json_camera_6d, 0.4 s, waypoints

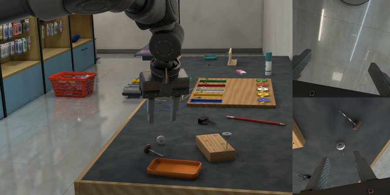R 39 46 1135, -4 83 56, -97 10 -20, 46. L -553 -201 1398, 4 97 26, -98 -2 22, 110. Camera 418, -4 -97 -25
{"right": {"position": [0.039, 0.046, 1.135], "rotation": [0.220, 0.555, -0.802, -0.975, 0.095, -0.201], "gripper": 0.046}, "left": {"position": [-0.553, -0.201, 1.398], "rotation": [-0.214, 0.259, -0.942, -0.976, -0.017, 0.217], "gripper": 0.110}}

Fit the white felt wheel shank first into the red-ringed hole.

{"right": {"position": [0.039, 0.104, 1.173], "rotation": [0.219, 0.555, -0.802, -0.975, 0.095, -0.200], "gripper": 0.038}, "left": {"position": [-0.552, -0.201, 1.399], "rotation": [-0.214, 0.258, -0.942, -0.976, -0.018, 0.216], "gripper": 0.110}}
